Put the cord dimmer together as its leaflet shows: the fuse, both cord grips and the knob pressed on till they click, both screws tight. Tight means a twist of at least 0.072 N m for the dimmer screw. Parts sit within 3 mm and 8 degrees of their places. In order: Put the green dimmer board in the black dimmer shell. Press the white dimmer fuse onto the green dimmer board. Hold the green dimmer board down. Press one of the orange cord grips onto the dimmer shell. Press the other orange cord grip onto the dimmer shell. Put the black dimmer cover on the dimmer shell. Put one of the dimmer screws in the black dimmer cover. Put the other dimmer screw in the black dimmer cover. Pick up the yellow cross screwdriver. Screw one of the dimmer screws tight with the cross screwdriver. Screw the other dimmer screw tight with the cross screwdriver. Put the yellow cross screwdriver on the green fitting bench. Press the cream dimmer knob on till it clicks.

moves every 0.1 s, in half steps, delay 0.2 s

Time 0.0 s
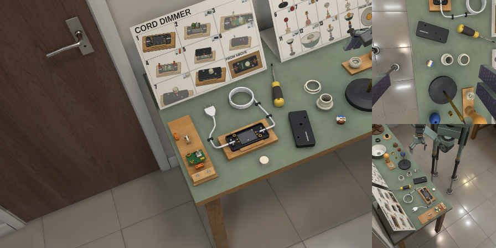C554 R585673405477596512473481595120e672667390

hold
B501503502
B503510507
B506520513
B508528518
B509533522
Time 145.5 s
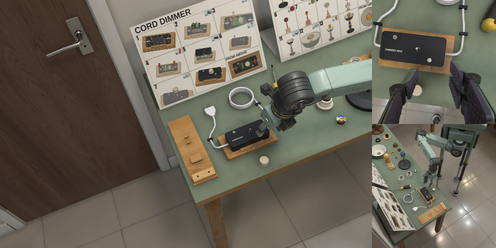C554 R526717392483595526586502551048e626665391

R489546471502490499500
R498552490
R501544497
R500526500500500500500
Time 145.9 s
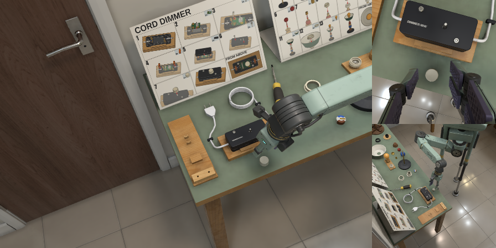C554 R523725383482595525581500558048e621667394

hold
hold
R498514497
R497530495
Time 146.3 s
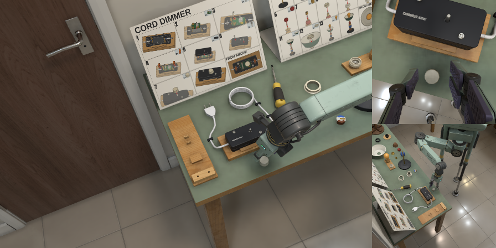C554 R523728383482595525581500558048e621669394

R497532495
R498524497
R499514498
R500506500
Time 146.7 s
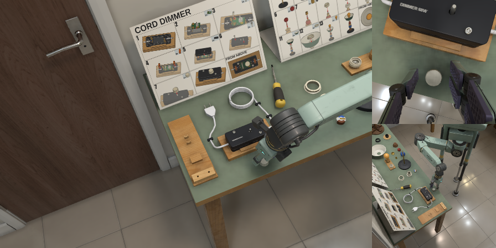C554 R523735382482595525581500558048e620671395

R501502502
hold
R500500500500500500467
hold
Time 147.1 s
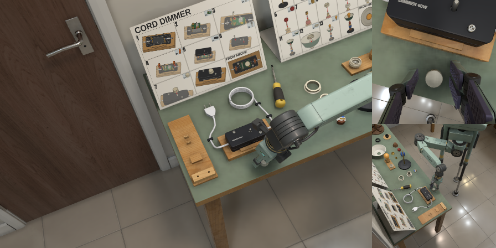C554 R523735383482595525581500558048e620672395

hold
hold
hold
hold
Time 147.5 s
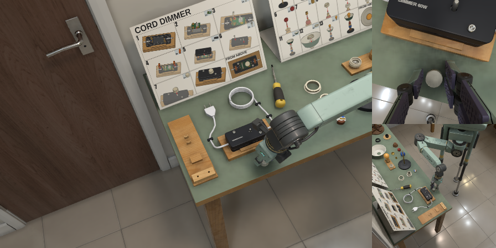C554 R523735382482595525581500558027e620672395

hold
hold
hold
hold
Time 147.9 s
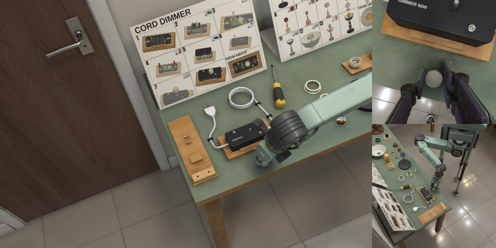C554 R523735382482595525581500558026e620672395

hold
hold
R500478500
R500454500
R499440506
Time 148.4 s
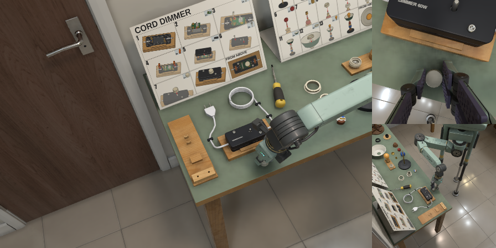C554 R523733383482595525581500558026e620671395

R495436513
R486438536
R477448558
R474458572
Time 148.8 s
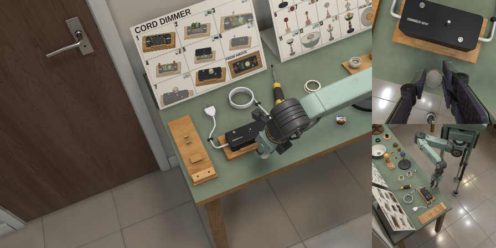C554 R521720386482595525581500558026e620665394

R473466573
R478488559
R482514544
R490528524
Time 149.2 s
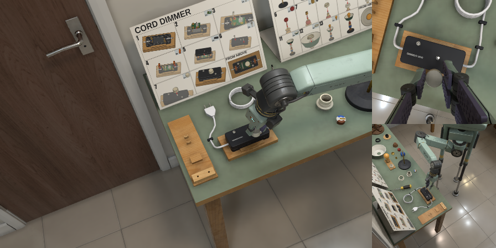C554 R516713399482595524581500558026e616663395

R498530508
R500518500
hold
hold
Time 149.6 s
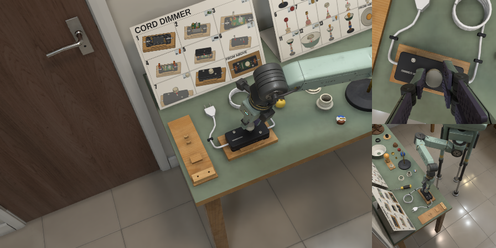C554 R514718404482595525581500558026e615666396

hold
R503500501
R503502501500498500500
R501504502
R501506502
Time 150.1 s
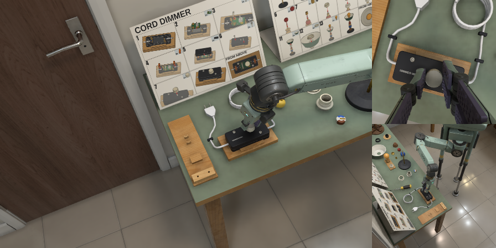C554 R515718404482595525581500559026e616666396

R500508500
R500510500
R500510500
R500510500
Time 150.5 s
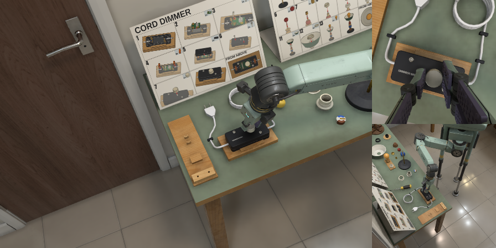C554 R515720404482595525581500559026e616667396

R500510500
R500510500e497512502
R500510500
R500510500
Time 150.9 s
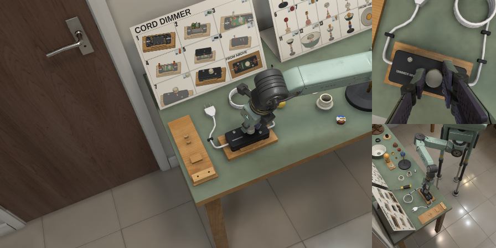C554 R515722404482595525581500559026e616669396

R500514500
R500516500
R500518500
R500518500
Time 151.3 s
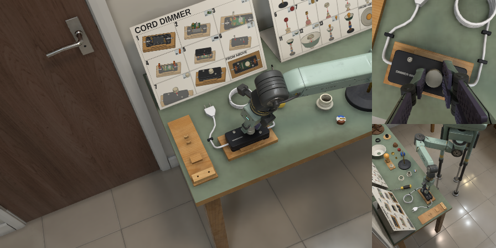C554 R515723404481595525581500559026e616669396

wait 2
R500512500
R500506500
R500502500
R500500500
hold
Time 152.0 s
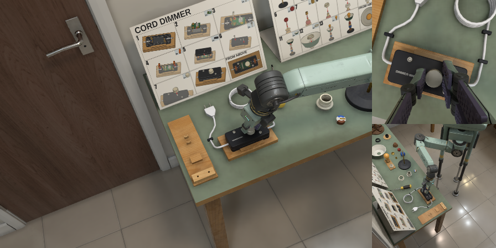C554 R515723404482595525581500559026e616669396

hold
R500500500499500498516
hold
R500500500500500500500
hold
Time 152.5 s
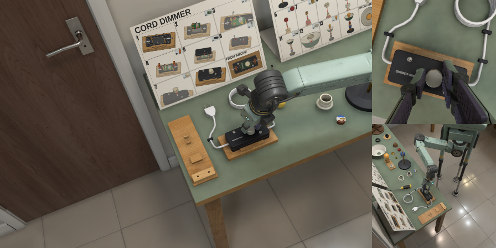C554 R515723404482595524581500559033e616669396

hold
hold
R500486500
R500460500
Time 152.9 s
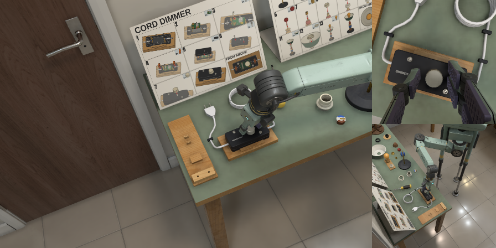C554 R515723404482595525581500559042e616669396

R504438495500500500518
R511426485
R519424475
R525428466
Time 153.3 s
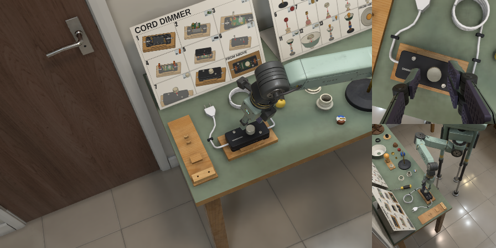C554 R516711402482595525581500559046e616663395

R525440466498500501500
R521456474
R513476484
R504490492
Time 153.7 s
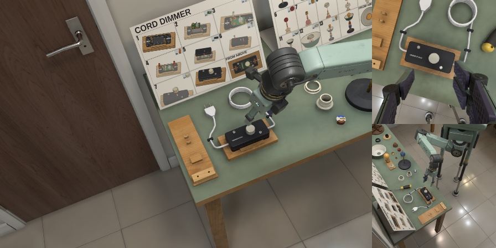C554 R521698396481595524581501559060e621657392

hold
hold
hold
hold
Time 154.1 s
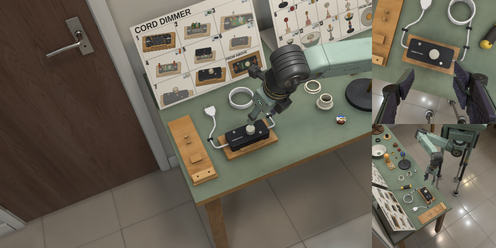C554 R521696395481595524581501559060e621656391

hold
hold
hold
hold
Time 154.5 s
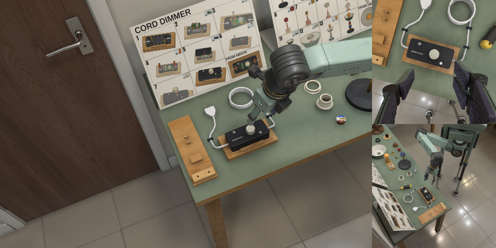C554 R521696395481595524581501559060e621656391

hold
hold
hold
hold
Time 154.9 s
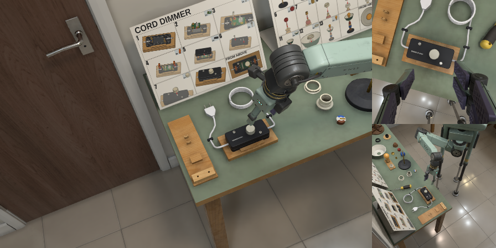C554 R521696395481595524581501559060e621656391

done
